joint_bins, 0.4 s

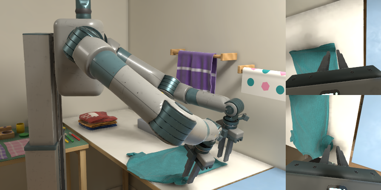R joints 54 46 -87 103 84 -60 26, 471 -158 45, -19 40 -90, 38 -81 -44, 24. L joints 57 -2 -67 50 43 -97 76, 676 27 52, -5 23 -97, 49 -84 -22, 28. Torso joints 820. Base. Camera 193 -1339 631, 8 98 -20, 100 -8 1

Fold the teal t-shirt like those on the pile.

123 126 129 123 130 133 124 48 128 122 125 110 125 136 122 55 128 128 128 128
